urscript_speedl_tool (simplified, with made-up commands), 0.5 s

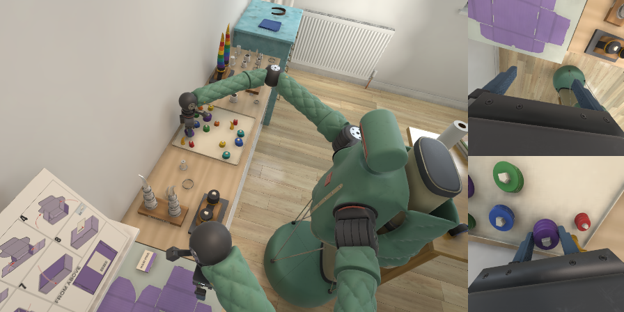R -138 1064 1029, 1 100 0, 21 0 -98, 47. L 6 753 213, 0 100 0, 23 0 97, 110. Base. Camera 1102, 8 77 63, 100 -10 0

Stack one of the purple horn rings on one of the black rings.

right: speedl(in_tool([0.026, 0.191, -0.145, 0.00, 0.00, 0.50]), a=5)
right: rq_move(168)
left: speedl(in_tool([-0.001, -0.001, 0.000, 0.00, 0.00, 0.00]), a=5)
left: rq_move(0)
set_base([0.000, 0.000, 0.000])
